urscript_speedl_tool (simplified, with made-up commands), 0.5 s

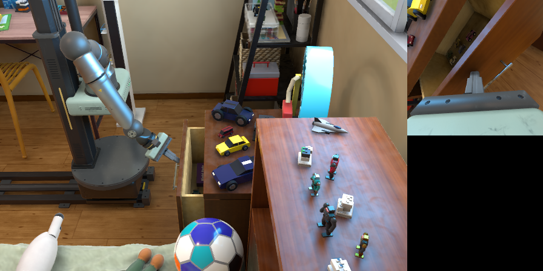R -136 988 1145, 70 71 -1, -51 50 -70, 0. Camera 1065, -2 60 80, 100 3 0

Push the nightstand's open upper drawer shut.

speedl(in_tool([0.071, -0.071, 0.101, 0.00, 0.00, 0.00]), a=5)
rq_move(255)
